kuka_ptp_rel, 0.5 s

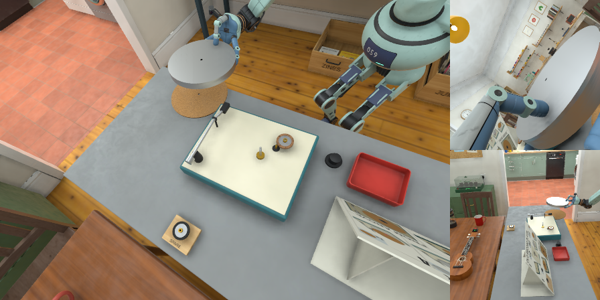R joints 29 52 75 130 86 38, 706 -182 209, 83 46 30, 26 15 -95, 139, tips 0 23 113, 86 61 132, -85 62 131. Torso joints 155. Base. Camera 925 419 625, -12 -47 -87, -86 49 -15

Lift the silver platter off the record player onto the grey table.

PTP_REL {A1 4.08, A2 11.31, A3 -14.51, A4 -3.58, A5 -0.06, A6 4.65}
GRIP(124.2)
